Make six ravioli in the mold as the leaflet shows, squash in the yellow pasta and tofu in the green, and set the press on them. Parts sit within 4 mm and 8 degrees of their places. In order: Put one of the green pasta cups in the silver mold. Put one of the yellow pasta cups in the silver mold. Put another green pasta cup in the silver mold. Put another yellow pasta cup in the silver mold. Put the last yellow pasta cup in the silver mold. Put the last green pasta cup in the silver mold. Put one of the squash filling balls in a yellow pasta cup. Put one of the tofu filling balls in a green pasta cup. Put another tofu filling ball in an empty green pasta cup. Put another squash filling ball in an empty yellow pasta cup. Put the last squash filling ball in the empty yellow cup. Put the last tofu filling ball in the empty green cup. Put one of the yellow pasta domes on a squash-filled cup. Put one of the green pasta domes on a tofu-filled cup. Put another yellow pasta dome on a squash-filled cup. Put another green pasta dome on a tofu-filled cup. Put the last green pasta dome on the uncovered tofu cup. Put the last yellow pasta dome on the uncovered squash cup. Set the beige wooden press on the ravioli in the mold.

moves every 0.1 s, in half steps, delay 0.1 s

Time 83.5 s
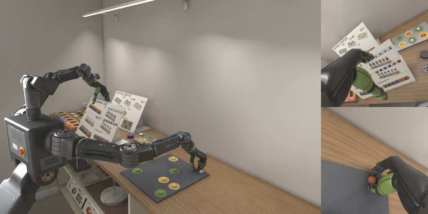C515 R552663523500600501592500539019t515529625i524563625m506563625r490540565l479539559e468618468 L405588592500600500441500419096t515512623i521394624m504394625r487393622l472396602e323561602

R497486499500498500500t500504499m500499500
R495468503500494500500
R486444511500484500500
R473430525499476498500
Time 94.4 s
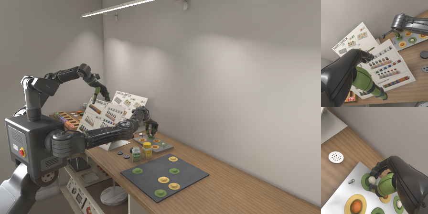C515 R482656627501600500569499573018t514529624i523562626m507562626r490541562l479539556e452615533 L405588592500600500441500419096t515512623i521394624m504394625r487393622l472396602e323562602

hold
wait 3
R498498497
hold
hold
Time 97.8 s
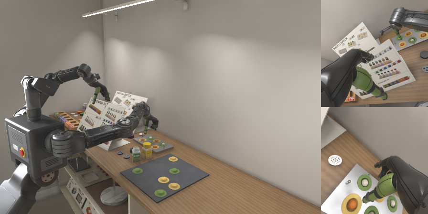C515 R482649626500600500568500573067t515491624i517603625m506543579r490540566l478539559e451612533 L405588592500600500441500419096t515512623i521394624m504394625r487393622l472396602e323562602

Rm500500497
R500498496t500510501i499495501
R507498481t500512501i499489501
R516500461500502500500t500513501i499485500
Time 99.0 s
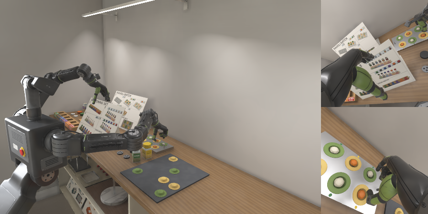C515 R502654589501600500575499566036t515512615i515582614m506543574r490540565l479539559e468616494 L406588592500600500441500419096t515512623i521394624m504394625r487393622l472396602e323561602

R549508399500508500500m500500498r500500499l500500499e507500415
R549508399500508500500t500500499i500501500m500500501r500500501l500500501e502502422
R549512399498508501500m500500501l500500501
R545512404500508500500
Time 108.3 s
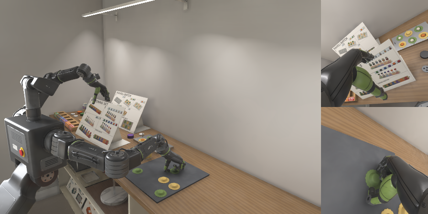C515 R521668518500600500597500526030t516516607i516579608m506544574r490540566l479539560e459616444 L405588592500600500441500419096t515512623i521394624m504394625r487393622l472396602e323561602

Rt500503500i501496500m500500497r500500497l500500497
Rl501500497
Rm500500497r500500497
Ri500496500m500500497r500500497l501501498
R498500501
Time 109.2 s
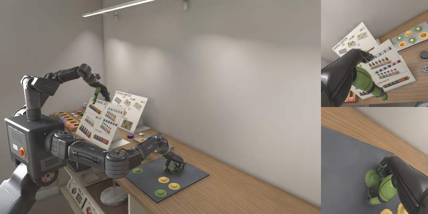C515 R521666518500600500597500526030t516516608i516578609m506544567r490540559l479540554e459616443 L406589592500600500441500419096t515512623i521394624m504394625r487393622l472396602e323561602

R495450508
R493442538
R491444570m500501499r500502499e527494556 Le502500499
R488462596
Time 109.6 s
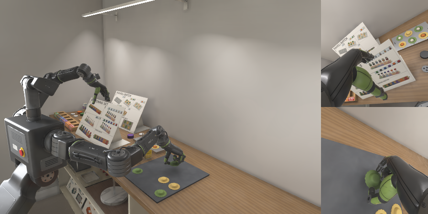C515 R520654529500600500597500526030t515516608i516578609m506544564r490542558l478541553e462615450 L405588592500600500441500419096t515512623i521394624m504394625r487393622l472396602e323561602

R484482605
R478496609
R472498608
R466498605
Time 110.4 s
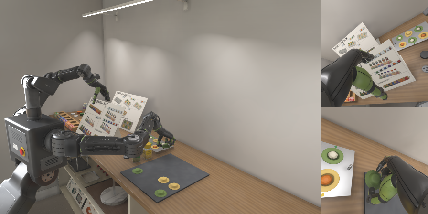C515 R506653572500600499597500526030t515516608i516578609m506545564r490542557l478541553e469615489 L405589592500600500441500419096t515512623i521394624m504394625r487393622l472396602e323561602

R433496591e488496584
R429496586e484496582
R424498582e479498578
R424508578e475502580
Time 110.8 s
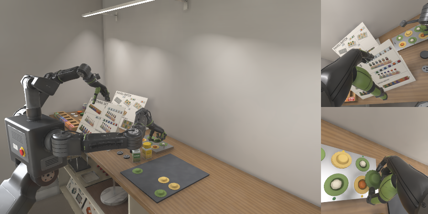C515 R491653591501600500597499526030t515516608i516578609m506545564r490542557l478541553e466614506 L405588592500600500441500419096t515512623i521394624m504394625r487393622l472396602e323561602

R428520570e473510569
R449532547e481512548
R475540521e490518518
R491524504
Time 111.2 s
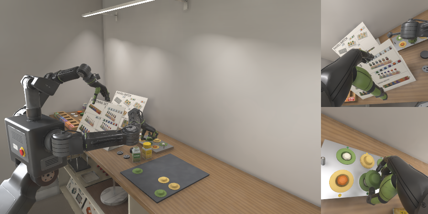C515 R481660601501600499597499526030t515516608i516578609m506545564r490542557l478541553e462616517 L405589592500600500441500419096t515512623i521394624m504394625r487393622l472396602e323561602

hold
R499498498
hold
R497498499
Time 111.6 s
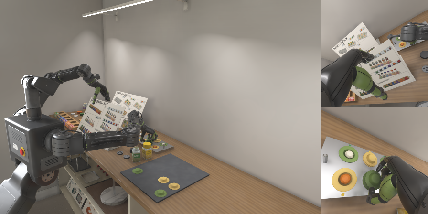C515 R481661601501600500597499526030t515516608i516578609m506545564r490542557l478541553e462617517 L405588592500600500441500419096t515512623i521394624m504394625r487393622l472396602e323561602

R496504500501500502500
R497512499
R497512499
R497508499t500503499i501497499
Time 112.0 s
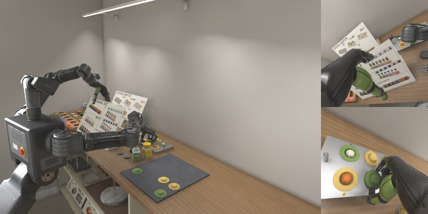C515 R480663601500600500597500526030t515516608i516578609m506545564r490542557l478541553e462618517 L405588592500600500441500419096t515512623i521394624m504394625r487393622l472396602e323561602

Rt500501500i500499500
R497496499t500499502i500501502
R497492499t499498503i499502504
R497488499t499498503
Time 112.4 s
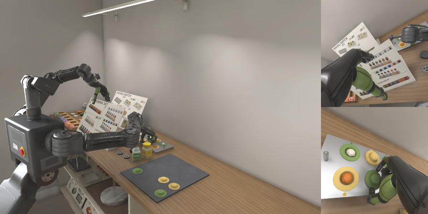C515 R480663601500600500597500526032t515515610i515579611m506545564r490542557l478541553e462618517 L405588592500600500441500419096t515512623i521394624m504394625r487393622l472396602e323561602

R499474498t500498502i500502502m500499505r500498503l500499502
R500456493t500498501i500501500m500499507r500497504l501498503
R503436472i500501500m500499507r500499506l501497503
R508422450500498500500m500500505r500500505l500499504
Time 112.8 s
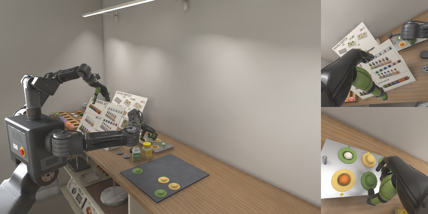C515 R481655599500600500597500526035t515513612i515581613m506544570r490540561l479539555e463615515 L405589592500600500441500419096t515512623i521394624m504394625r487393622l472396602e323561602

R514424426500496500500t500499500m500500503
R519438412498496501500m500500502r500500502l500501503e523474418
R522448405498496501500r500500502
R522456400500496500500m500500501
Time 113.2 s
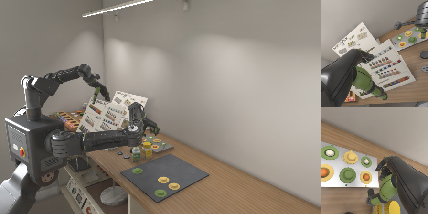C515 R485641581500600500596500529036t515512612i515581613m506543574r490540565l479539559e467610498 L405589592500600500441500419096t515512623i521394624m504394625r487393622l472396602e323562602

R522466398500496500500
R523480395
R523488395498496501500
R522496393e491506394
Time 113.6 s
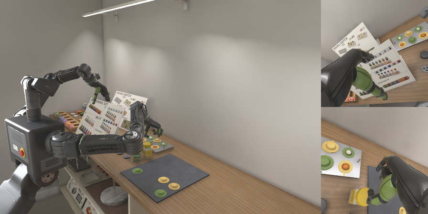C515 R492637556499600500595500532036t515512612i515581613m506544574r490540566l479539559e469610476 L405588592500600500441500419096t515512623i521394624m504394625r487393622l472396602e323562602

R523498392500496500500e482502395
R523498392
R523502392500496500500
R523504395
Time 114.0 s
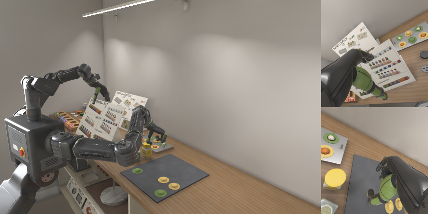C515 R497637536499600501594500534036t515512612i515581613m506544574r490540566l479539559e463612453 L405589592500600500441500419096t515512623i521394624m504394625r487393622l472396602e323561602

R524514397497496499500
R522524398
R522538400500496500500
R519548404
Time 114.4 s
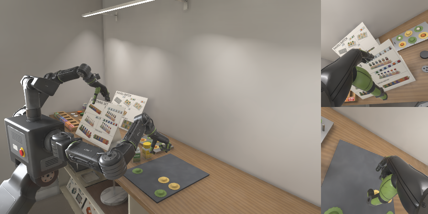C515 R503645511499600500593501537036t515512612i515581613m506544574r490540566l479539559e453614434 L405588592500600500441500419096t515512623i521394624m504394625r487393622l472396602e323562602

R519556412500496500500
R517562423
R511558447500498500500
R504546476500498500500
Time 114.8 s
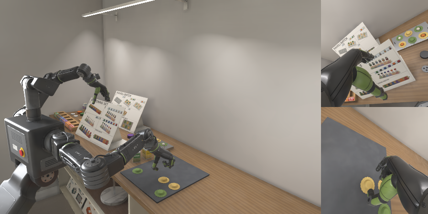C515 R506656497499600501592501539036t515512612i515581613m506544574r490540566l479539559e442614423 L405588592500600500441500419096t515512623i521394624m504394625r487393622l472396602e323562602

R500526493
hold
hold
hold
hold
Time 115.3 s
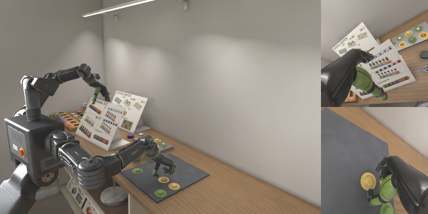C515 R506660496499600501592501539036t515512612i515581613m506544574r490540566l479539559e441614422 L405588592500600500441500419096t515512623i521394624m504394625r487393622l472396602e323562602

hold
R499496503
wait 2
R498498501
hold
R498500501
R496514500
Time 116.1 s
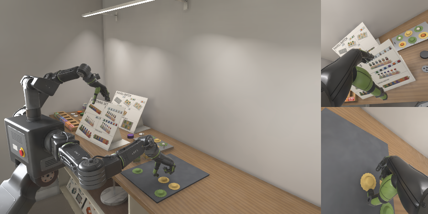C515 R507660497499600501592501539036t515512612i515581613m506544574r490540566l479539559e441614422 L405588592500600500441500419096t515512623i521394624m504394625r487393622l472396602e323562602

R496526500499500498500
R497528499
R497524499e498506497
R497518499
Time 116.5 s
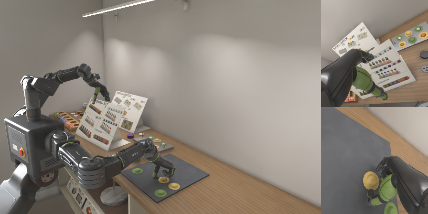C515 R506665497499600500592501539036t515512612i515581613m506544574r490540566l479539559e441614422 L405588592500600500441500419096t515512623i521394624m504394625r487393622l472396602e323562602

R498512501t501505495i501496495
R498512501
R500512500i501496496
Rt501500500i500500501
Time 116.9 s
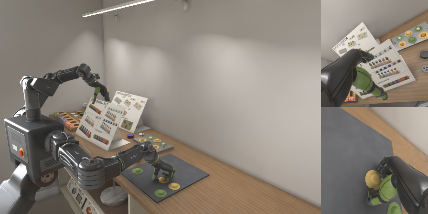C515 R506668497500600500592500539031t515515607i516579608m506544574r490540566l479539559e441615422 L405588592500600500441500419096t515512623i521394624m504394625r487393622l472396602e323562602

R500506500t500503501i500497501m500500499r500500499l500500499
R498506501500500500500t500504500i500496500m500500497r500500497l501500497
hold
Rm500500497r500500497
R500506500m500500497r500500497l500500498
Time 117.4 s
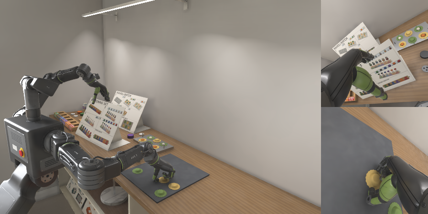C515 R506668497500600501592500539031t515515607i516578608m506544571r490540563l479539557e441614422 L405588592500600500441500419096t515512623i521394624m504394625r487393622l472396602e323562602

R500502500
R500496500m500500497r500500497l500500498
R498488501
R498480501m500500497r500501497l500501498
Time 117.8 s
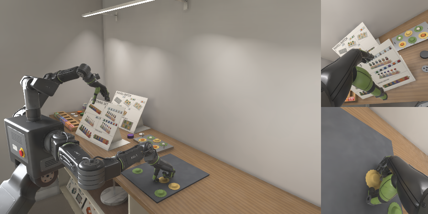C515 R506667496500600500592500539030t516516608i516578608m506544568r491540560l479539555e441614422 L405588592500600500441500419096t515512623i521394624m504394625r487393622l472396602e323562602

R497464502m500500497
R497448507m500501498
R499428524r499501499l500501499
R503414546i501496499m500501499
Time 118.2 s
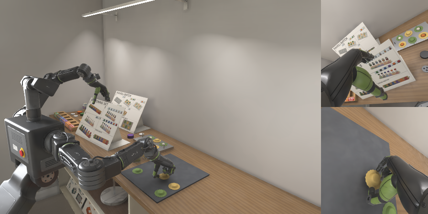C515 R506659498500600501592500539030t515516608i516578609m506544565r491541558l479540553e443614423 L405588592500600500441500419096t515512623i521394624m504394625r487393622l472396602e323562602

R504418569
R504430588
R502442599
R501452602e556492587
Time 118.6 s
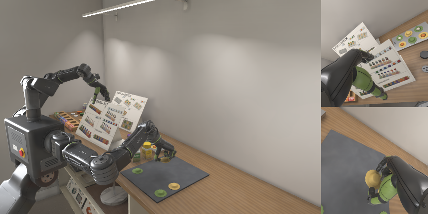C515 R507643513500600500592500539031t515516608i516578608m506545564r490542558l478541552e455614438 L405588592500600500441500419096t515512623i521394624m504394625r487393622l472396602e323562602

R497468606e549488590
R492482610e543486593
R488492610
R484496608
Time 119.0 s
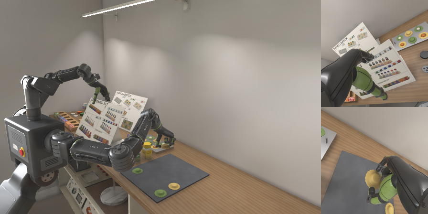C515 R507637537500600500592500539031t515516608i516578608m506545564r490542558l478541552e465612458 L406589592500600500441500419096t515512623i521394624m504394625r487393622l472396602e323561602

R477500608
R474502607
R470512605
R467524600e504502583
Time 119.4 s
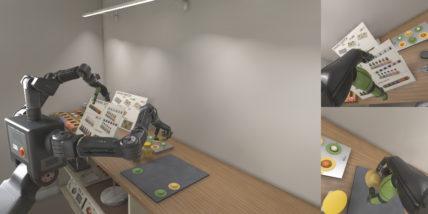C515 R502638560500600499592500539031t515516608i516578608m506545564r490542558l478541552e469611479 L405588592500600500441500419096t515512623i521394624m504394625r487393622l472396602e323561602

R464540595e499502579
R464552588
R465564579
R471570566
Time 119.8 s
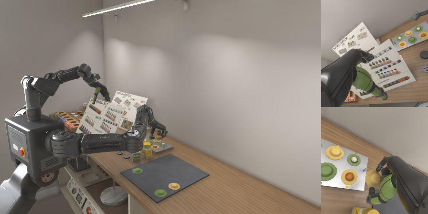C515 R495648580500600499592500539031t515516608i516578608m506545564r490542558l478541552e468613495 L405588592500600500441500419096t515512623i521394624m504394625r487393622l472396602e323561602

R479564542
R488550518
R495526503
hold
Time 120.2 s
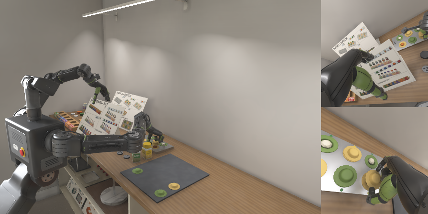C515 R492661588501600499592500539031t515516608i516578608m506545564r490542558l478541552e467618500 L406588592500600500441500419096t515512623i521394624m504394625r487393622l472396602e323561602

hold
hold
hold
hold
hold
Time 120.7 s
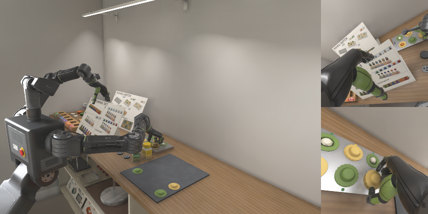C515 R492661588501600500592500539031t515516608i516578608m506545564r490542558l478541552e467618500 L405588592500600500441500419096t515512623i521394624m504394625r487393622l472396602e323561602

R496498498
hold
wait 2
R497504499
R497510499
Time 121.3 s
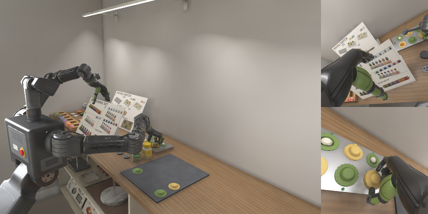C515 R492662588501600500592500539031t515516608i516578608m506545564r490542558l478541552e467619500 L405588592500600500441500419096t515512623i521394624m504394625r487393622l472396602e323561602

R497512499501502502500
R497506499t500503500i500497500
R497500499500500500500t500501500i500499500
R497496499t500499501i500501501
